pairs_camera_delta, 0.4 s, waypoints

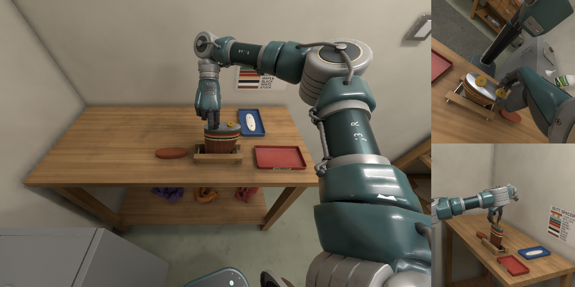R -8 -71 553, -3 65 76, 0 76 -65, 18, tips 16 30 124, 24 63 125, 6 62 124, -10 42 56, -22 42 51. Base. Head -18 48. Camera 1365, 1 -66 -75

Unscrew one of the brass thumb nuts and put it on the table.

position x=+0 y=+3 z=+1 rotation rx=+1.1 ry=-33.7 rz=-39.6 grip=-15 thumb thumb_x=+0 thumb_y=+13 thumb_z=-4 index index_x=-1 index_y=-7 index_z=-2 middle middle_x=+0 middle_y=-3 middle_z=-1 ring ring_x=+0 ring_y=+0 ring_z=+0 little little_x=+1 little_y=-1 little_z=+1 | base forward=+0 left=+0 turn_left=+0.0 | head pan=+0.1 tilt=+0.0
